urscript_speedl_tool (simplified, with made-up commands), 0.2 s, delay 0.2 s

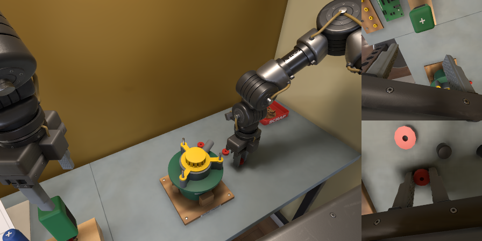R 176 618 513, 0 100 0, 78 0 63, 25. L -233 339 241, 0 100 0, 3 0 100, 74. Camera 1432, -3 65 76, 100 4 0

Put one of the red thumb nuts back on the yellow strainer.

right: speedl(in_tool([-0.003, 0.000, -0.214, 0.00, 0.00, -0.81]), a=5)
right: rq_move(254)
left: speedl(in_tool([0.000, 0.000, 0.000, 0.00, 0.00, 0.00]), a=5)
left: rq_move(83)
